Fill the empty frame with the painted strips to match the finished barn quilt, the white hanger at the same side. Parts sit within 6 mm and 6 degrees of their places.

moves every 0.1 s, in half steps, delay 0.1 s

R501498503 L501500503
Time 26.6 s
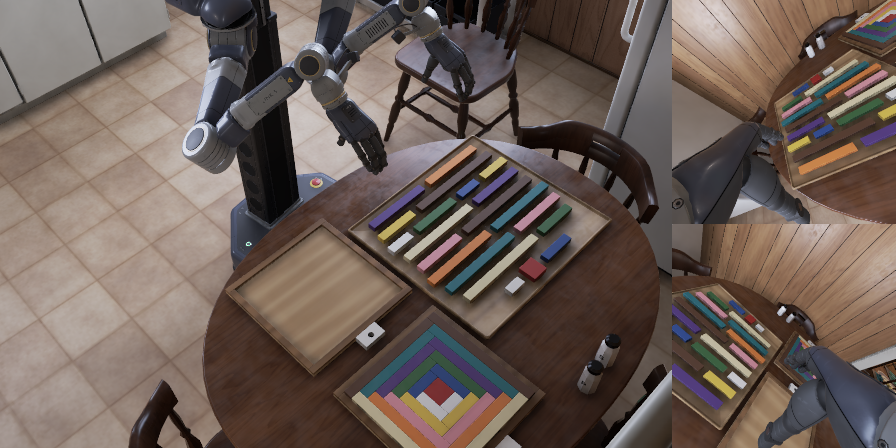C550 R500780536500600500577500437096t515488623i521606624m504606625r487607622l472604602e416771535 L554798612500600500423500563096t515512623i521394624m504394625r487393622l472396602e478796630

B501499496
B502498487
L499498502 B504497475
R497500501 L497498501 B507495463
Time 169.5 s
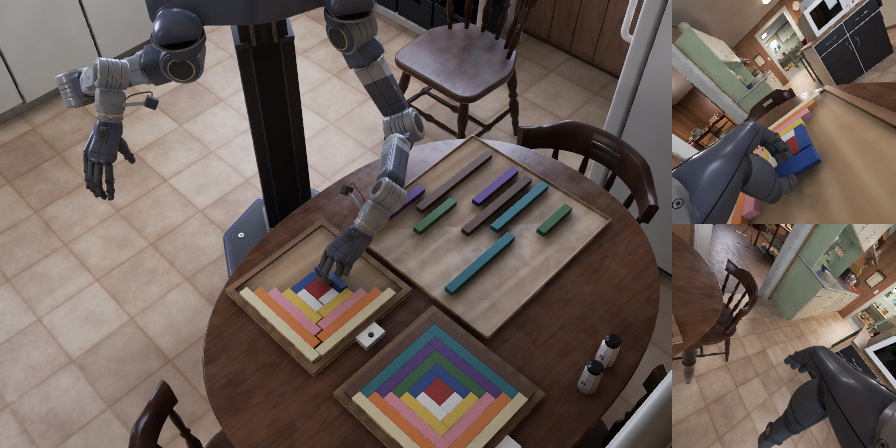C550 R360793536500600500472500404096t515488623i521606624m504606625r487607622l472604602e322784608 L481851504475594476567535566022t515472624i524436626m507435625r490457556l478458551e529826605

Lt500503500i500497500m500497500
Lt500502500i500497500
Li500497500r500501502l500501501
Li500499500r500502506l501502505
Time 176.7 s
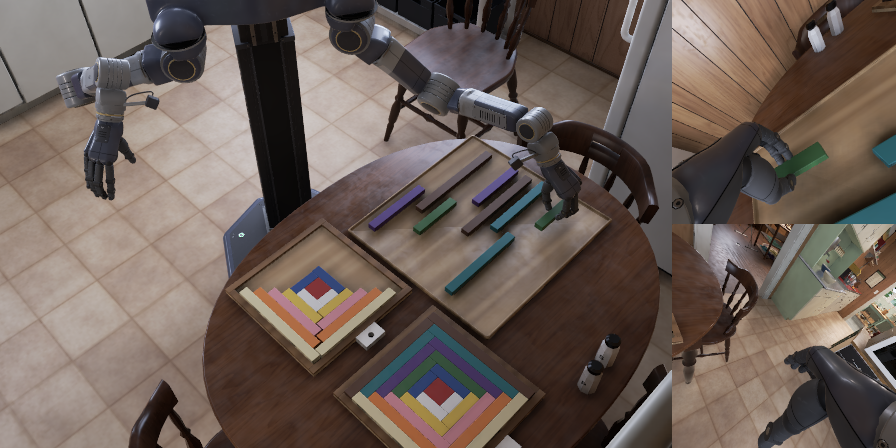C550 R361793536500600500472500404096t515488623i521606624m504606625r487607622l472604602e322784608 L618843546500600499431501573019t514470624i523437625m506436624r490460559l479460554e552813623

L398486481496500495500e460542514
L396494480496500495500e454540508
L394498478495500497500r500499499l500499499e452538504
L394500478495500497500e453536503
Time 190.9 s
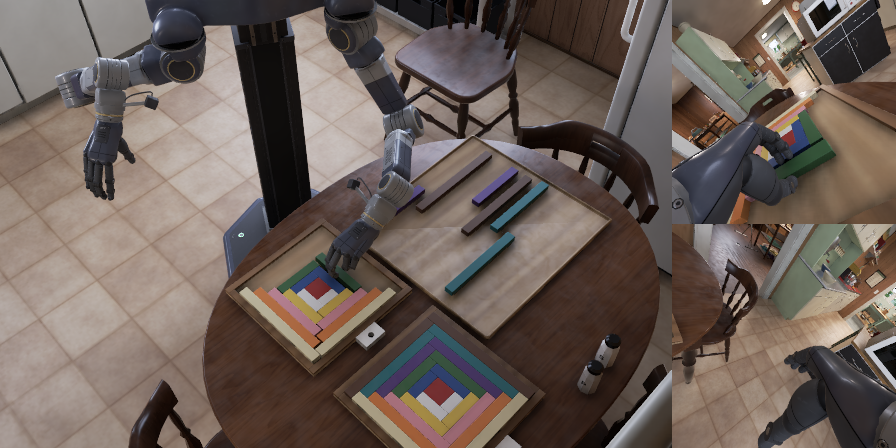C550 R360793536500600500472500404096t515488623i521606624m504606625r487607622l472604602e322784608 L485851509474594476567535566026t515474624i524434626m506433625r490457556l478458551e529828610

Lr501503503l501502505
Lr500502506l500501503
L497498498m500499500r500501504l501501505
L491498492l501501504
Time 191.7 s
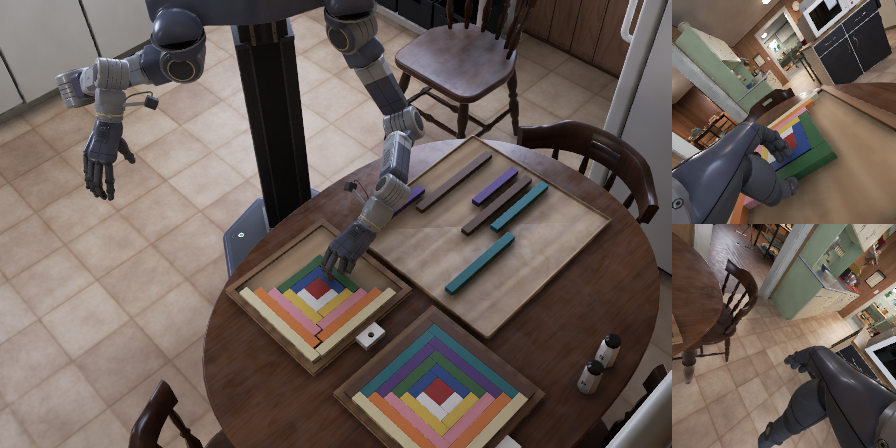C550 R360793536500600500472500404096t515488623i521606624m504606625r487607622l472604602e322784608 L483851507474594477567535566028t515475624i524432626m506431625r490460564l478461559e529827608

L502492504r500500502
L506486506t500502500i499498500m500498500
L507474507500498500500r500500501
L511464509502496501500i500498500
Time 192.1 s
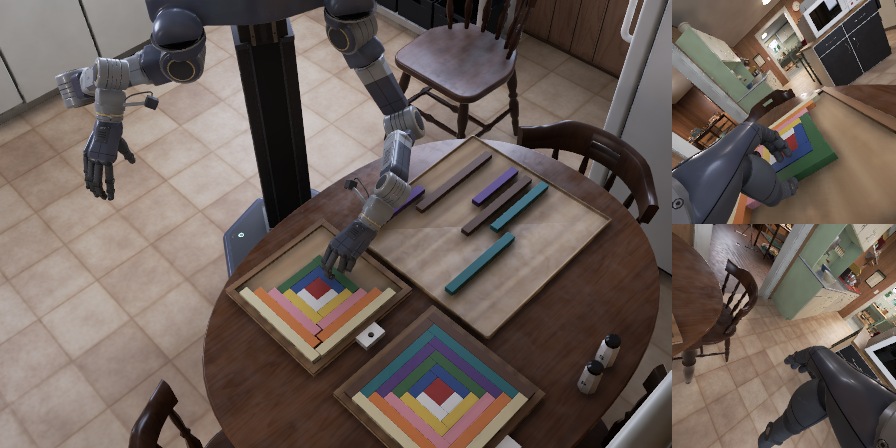C550 R360793536500600500472500404096t515488623i521606624m504606625r487607622l472604602e322784608 L483848507475594476566535566031t515476624i523431626m506430625r490460565l478461559e530827608

L531464523504488501500
L555468536504478501500e504510541
L572480550507470500500l500500501
L582490557510466499500
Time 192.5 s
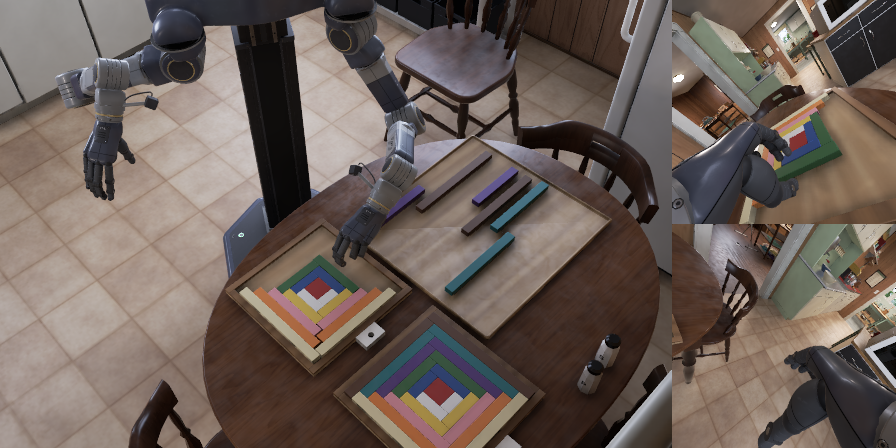C550 R360793536500600500472500404096t515488623i521606624m504606625r487607622l472604602e322784608 L494841514478595476555532577032t515477624i524430626m506429625r490460566l478461559e530829617

L587496557510464499500
L587500557510464499500
L587500557510464499500
L587500557510466499500l501500500
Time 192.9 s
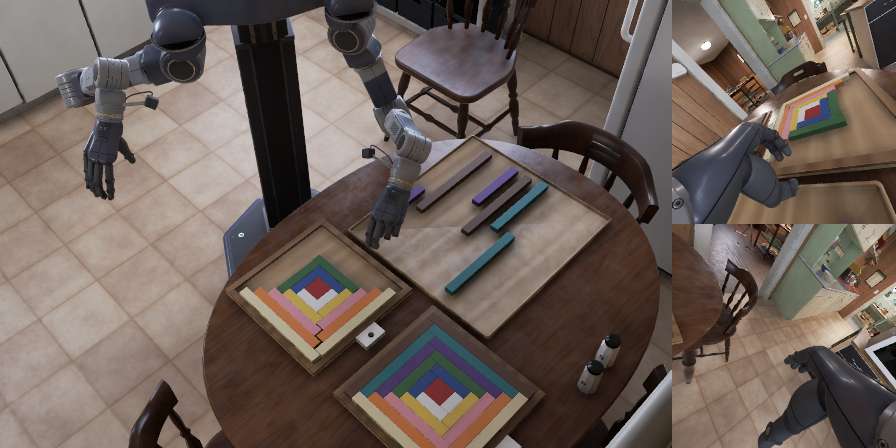C550 R360793536500600500472500404096t515488623i521606624m504606625r487607622l472604602e322784608 L513841527484596477532526591032t515477624i524430626m506429625r490460566l478461560e520834628

L587502557510466499500
L587502557510464499500e473506523
L587500557511464498500
L587500557511466498500
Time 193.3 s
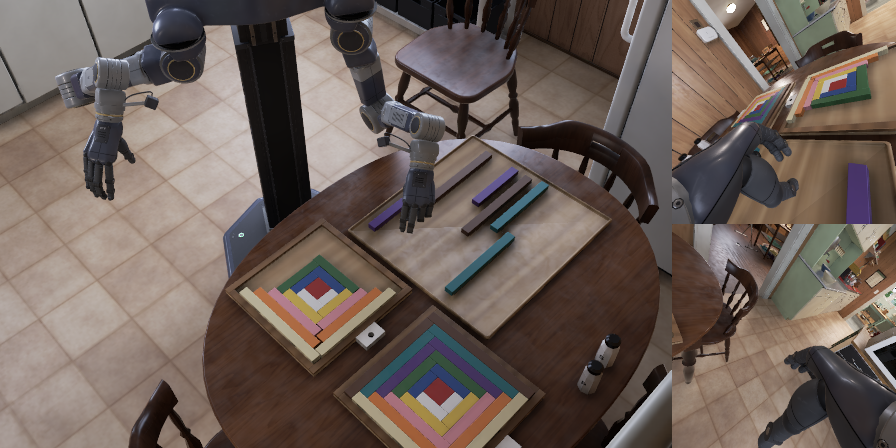C550 R360793536500600500472500404096t515488623i521606624m504606625r487607622l472604602e322784608 L532841539490598481506520598032t515477624i524430626m506429625r490460566l479461560e513836633

L587500557510466499500
L587500557510464499500
L585500556510464499500
L585500556510464499500
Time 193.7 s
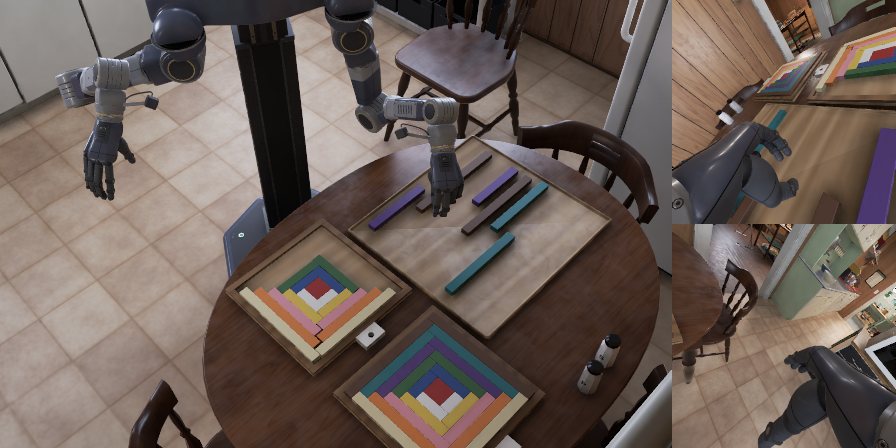C550 R360793536500600500472500404096t515488623i521606624m504606625r487607622l472604602e322784608 L551841552495599486480513597032t515477624i524430626m506429625r490460566l479461560e512836635

L587500557510464499500
L588498555510464499500e526492512
L588498555510466499500e532490514
L585500556508466498500e531492511
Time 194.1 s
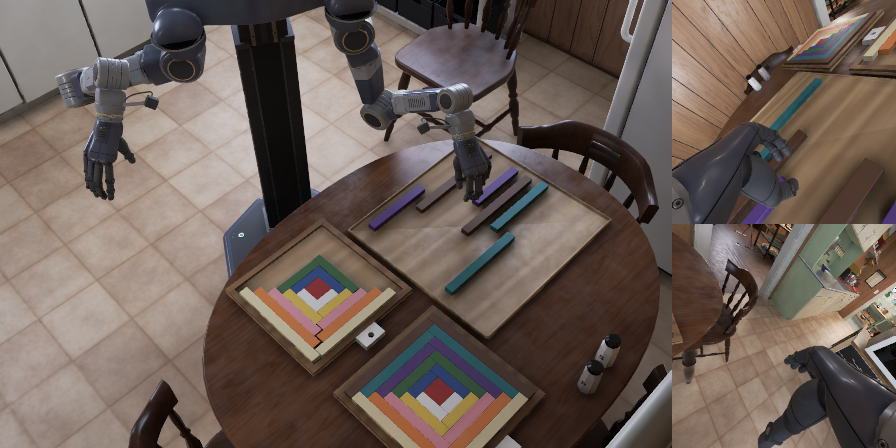C550 R361793536500600500472500404096t515488623i521606624m504606625r487607622l472604602e322784608 L570841564498600492454506589032t515477624i524430626m506429625r490460566l479461560e517834637

L579502552508468498500e528492509
L570504546508470498500
L558506538507476497500
L545510530506482499500
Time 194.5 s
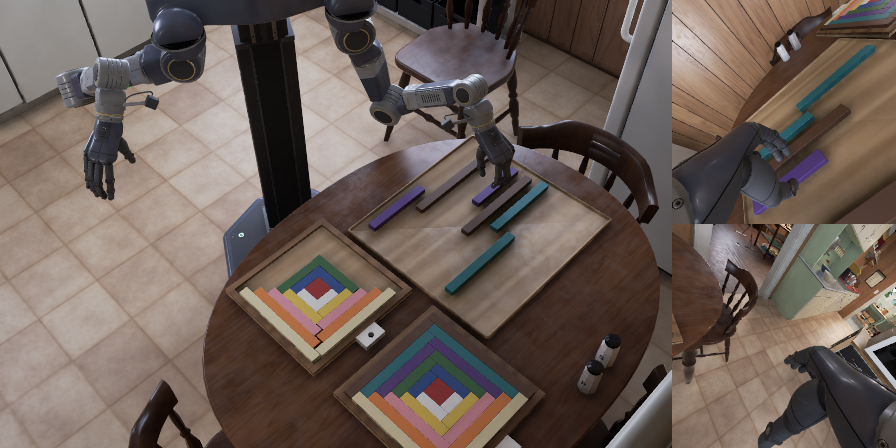C550 R361793536500600500472500404096t515488623i521606624m504606625r487607622l472604602e322784608 L586842574500600498436501577032t515477624i524430626m506429625r490460566l479461560e522833638

L528512519503488499500
L513512509501494498500
hold
L499502502500500500500
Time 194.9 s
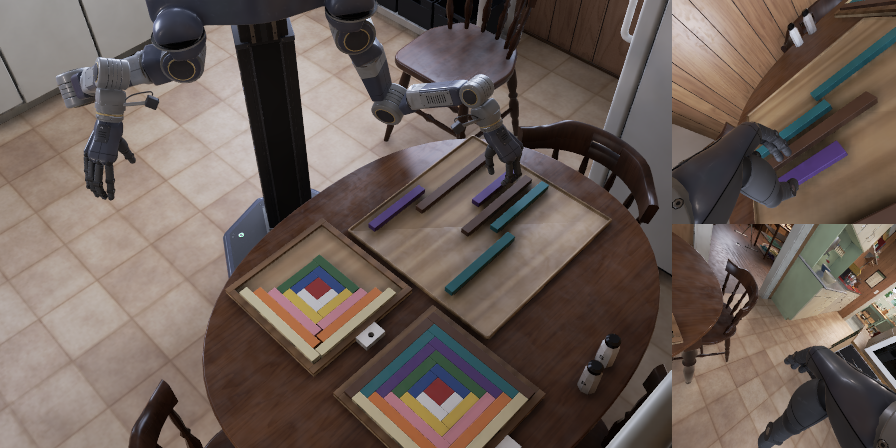C550 R361793536500600500472500404096t515488623i521606624m504606625r487607622l472604602e322784608 L590844577500600499432500573032t515477624i524430626m506429625r490460566l479461560e522833638

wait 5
L499498502
hold
hold
L499500502
hold
L498508503
L497522505
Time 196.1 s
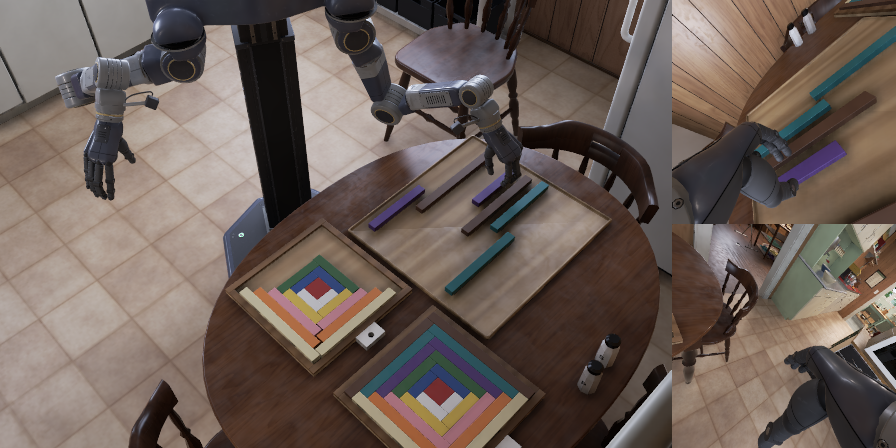C550 R361793536500600500472500404096t515488623i521606624m504606625r487607622l472604602e322784608 L590845577500600499432500573032t515477624i524430626m506429625r490460566l479461560e521833638

L497530505
L499528504e476508489
L501522503t500495500i500506500m500504500e482506488
L499514502
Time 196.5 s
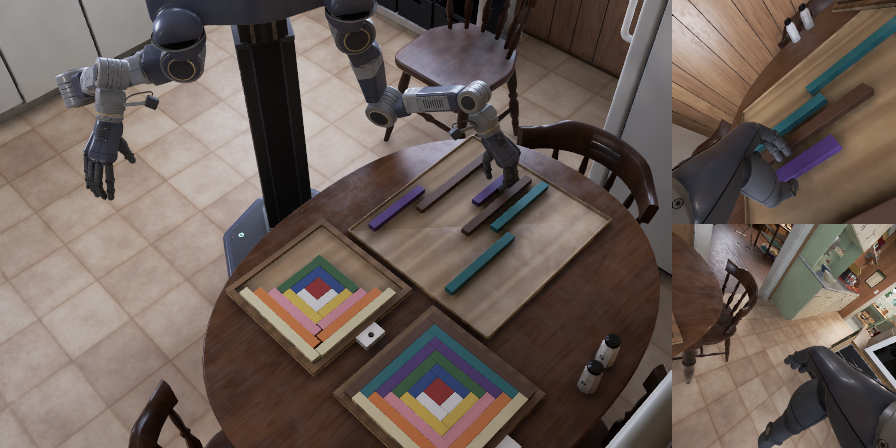C550 R361793536500600500472500404096t515488623i521606624m504606625r487607622l472604602e322784608 L589851577500600499432500573032t515477624i524430626m506429625r490460566l479461560e516835636

L501506503t500495500i500506500m500504500
L501502503t500496500i500505500m500504500
Lt500501500i500501500m500504501
Lt500500499i499502500m500502501
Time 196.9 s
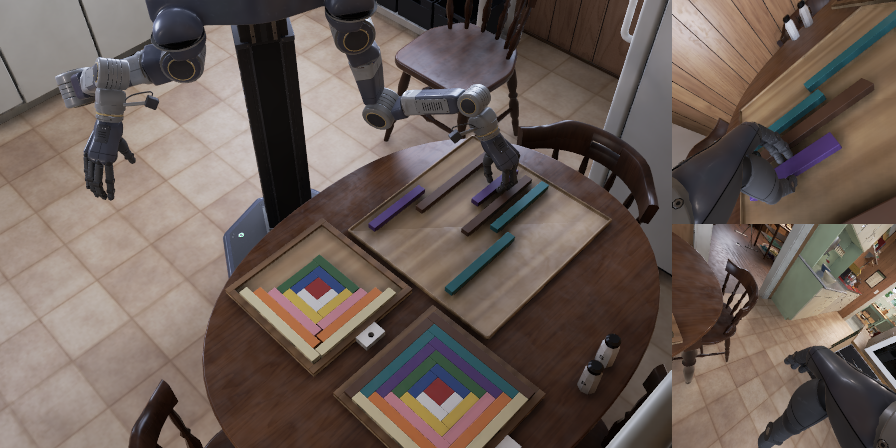C550 R361793536500600500472500404096t515488623i521606624m504606625r487607622l472604602e322784608 L589852577500600499432500573022t515472625i524436626m506435625r490460566l479461560e516835636

Lt501492498i499506498m500502499r500500499l500500499
L499494502t502483496i499509497m500504497r500500497l500500497
L499484502t502479494i499511497m500507496
L494468498i498510497r500500497l501500497
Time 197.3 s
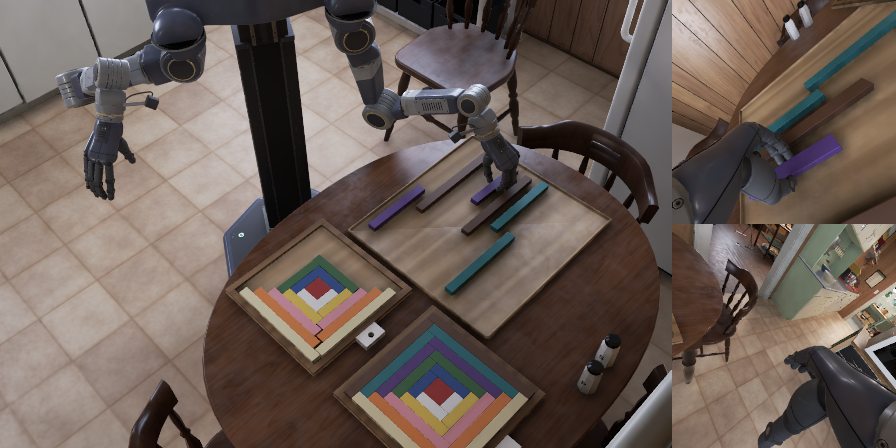C550 R361793536500600500472500404096t515488623i521606624m504606625r487607622l472604602e322784608 L589851577500600500432500573019t515470624i524437626m506436625r490460564l479461558e516835636

L483454493i498512497m499508497r500500497
L461452484498500499500i498512496l501499498
L430466471496500495500r500500497l500500498
L407482460494500494500
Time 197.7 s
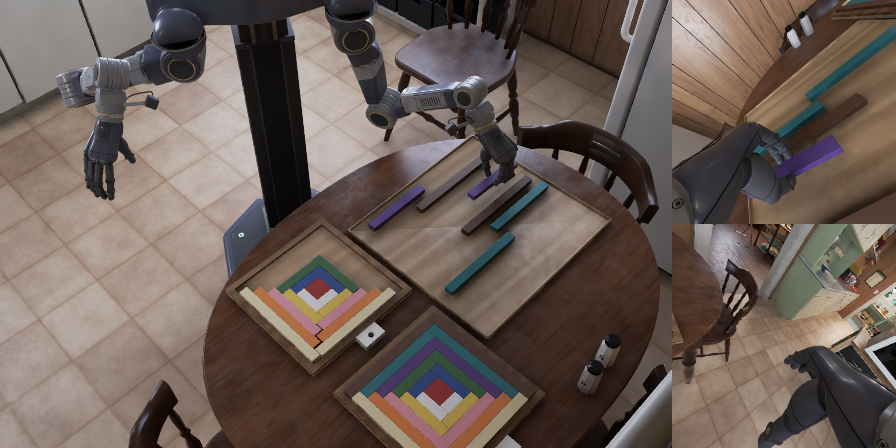C550 R361793536500600500472500404096t515488623i521606624m504606625r487607622l472604602e322784608 L583843574501600499432502573018t514470624i524438626m506436625r490460561l479460555e515835635

L400492458495500497500t503481494i498511496r500499497l500500498
L402496457495500497500
L402500457493500496500
L402500457493500496500r500499499l500499498
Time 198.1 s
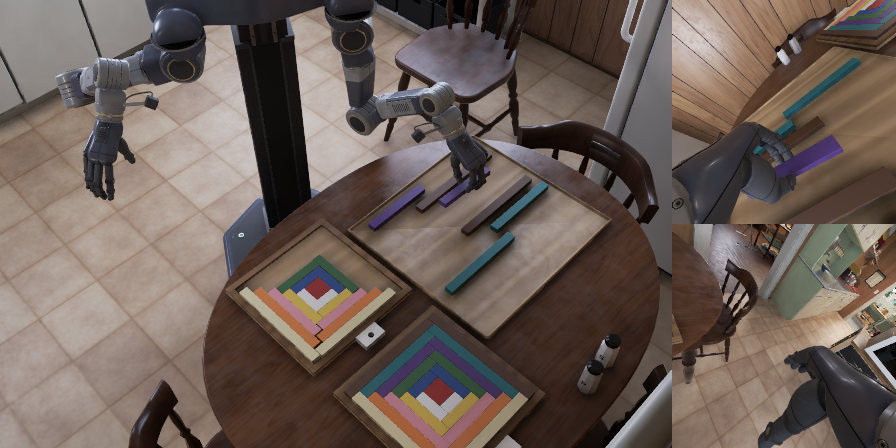C550 R360793536500600500472500404096t515488623i521606624m504606625r487607622l472604602e322784608 L561841564505600495432507572018t514470624i524438626m506436625r490459558l479460553e498838633

L402500457496500495500
L402500457496500495500
L403500458493500496500m500508497r499499499l500499499e448494514
L403500458493502496500
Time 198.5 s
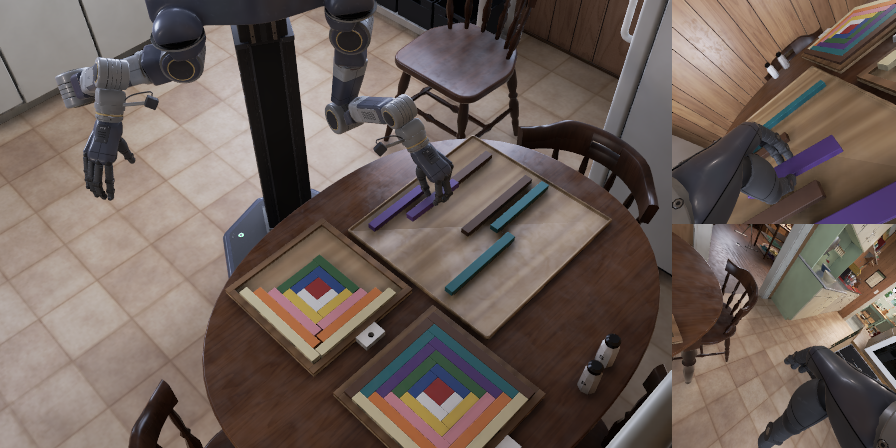C550 R360793536500600500472500404096t515488623i521606624m504606625r487607622l472604602e322784608 L540841554509599491432513572018t514470624i524438626m506436625r490459557l478459551e485837635

L403498458493500496500
L411500461495500497500
L425500468495500497500e534506496
L435500472e570508484
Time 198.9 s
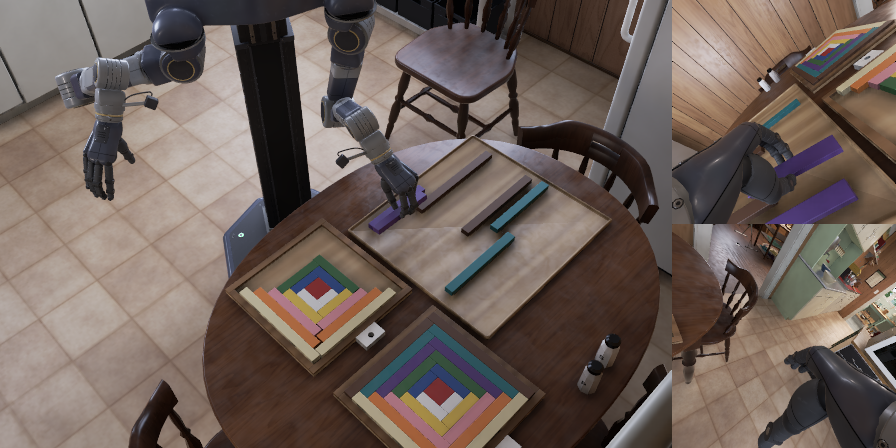C550 R360793536500600500472500404096t515488623i521606624m504606625r487607622l472604602e322784608 L519841545513598486433519572018t514470624i524438626m506436625r490458556l478458551e488837637

L437502473497500498500e629502460
L438504474497500498500e641492435
L428498467494502498500e607484410
L424498467495500497500e563478398
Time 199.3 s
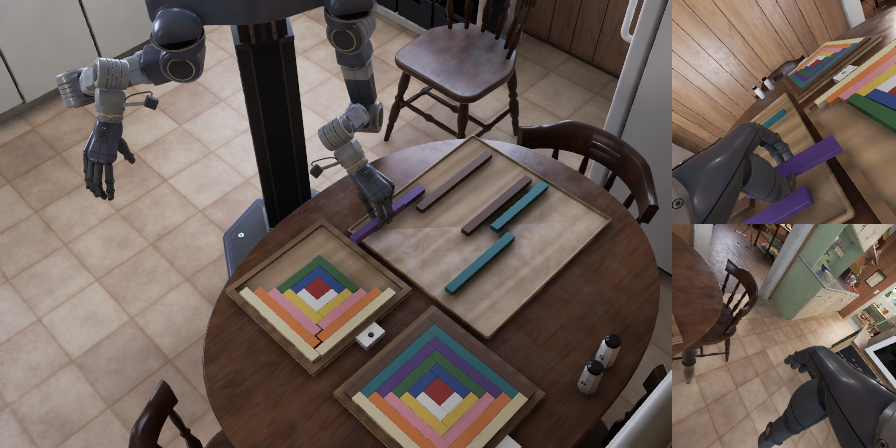C550 R361793536500600500472500404096t515488623i521606624m504606625r487607622l472604602e322784608 L505841538516597484433523571018t514470624i524438626m506436625r490458556l478458551e513836624

L413498462495500497500e528474392
L405498459495502497500e500470387
L400498458495502497500e477468394
L399498457493500496500e457466402
